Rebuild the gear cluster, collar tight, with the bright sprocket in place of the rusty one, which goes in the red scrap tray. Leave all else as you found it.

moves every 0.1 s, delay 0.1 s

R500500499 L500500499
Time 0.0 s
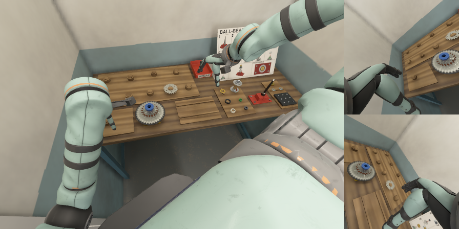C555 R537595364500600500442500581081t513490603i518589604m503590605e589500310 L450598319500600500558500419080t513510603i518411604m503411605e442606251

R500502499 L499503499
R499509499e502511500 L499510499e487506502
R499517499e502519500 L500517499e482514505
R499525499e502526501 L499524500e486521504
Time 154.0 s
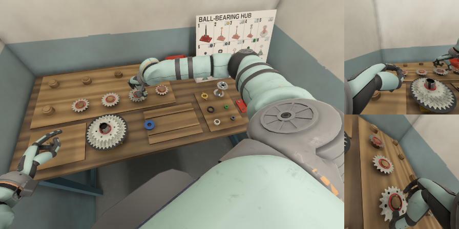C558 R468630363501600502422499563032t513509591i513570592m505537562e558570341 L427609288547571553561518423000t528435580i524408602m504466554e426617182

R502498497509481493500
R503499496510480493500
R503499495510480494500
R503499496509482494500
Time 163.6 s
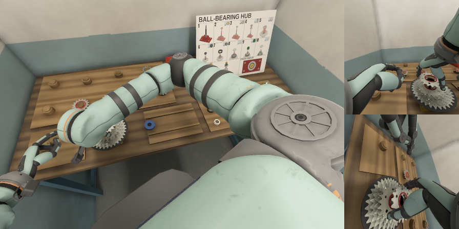C558 R446618309524595519422507562077t514508606i518597600m503598604e512570334 L427609288546571553561518423000t528435580i524408602m504466554e427617182

R499503502494500493500
R499503501
R500502500499500499500
R501501499
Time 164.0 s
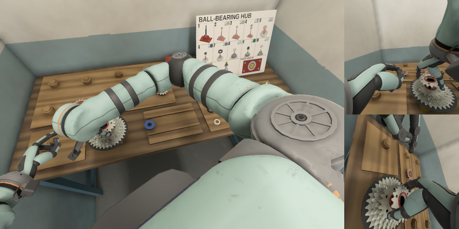C558 R445619310530594514422515561077t514508606i518597600m503598604e511570333 L427609288546571553561518423000t528435580i524408602m504466554e427617182

R502501498
L501500499
R502500499501500501500
R502501499503500504500
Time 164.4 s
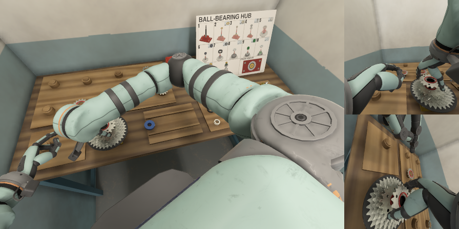C557 R446619310530594514422515561077t514508606i518597600m503598604e511570333 L427609288546571553561518423000t528435580i524408602m504466554e427617182

R502502499506500506500
R502502499
R500502499
R500503500
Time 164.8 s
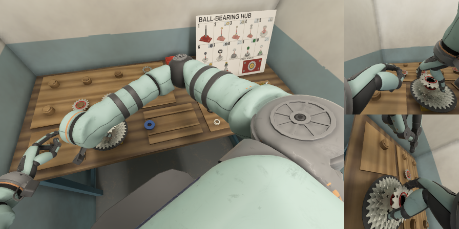C557 R446620310524595520422507562077t513508606i518597600m503598604e512571333 L427609288546571553561518423000t528435580i524408602m504466554e426617182

hold
hold
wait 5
R500500499
hold
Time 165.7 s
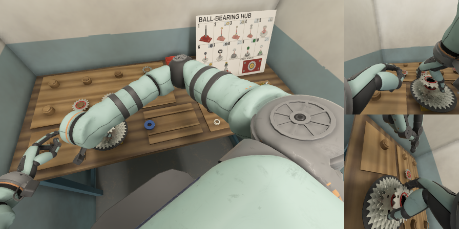C557 R446620310524595520422507562077t513509606i518597601m503598604e512572333 L427609288546571553561518423000t528435580i524408602m504466554e426617182

R500500499500501500500
R500500499500507500500
R498501500500514499500
R497501500500516499500
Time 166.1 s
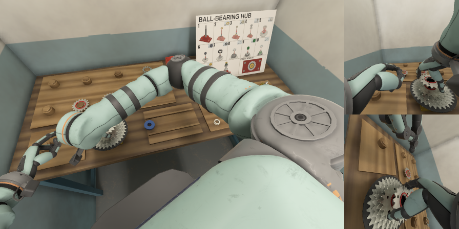C558 R445620309526595517427508567077t513509606i518597601m503598604e510571333 L427609288546571553561518423000t528435580i524408602m504466554e426617182

R498500501501516499500
R498500501501516499500
R498500500500516500500t499504500i500498501
R498500500500516500500t500504500
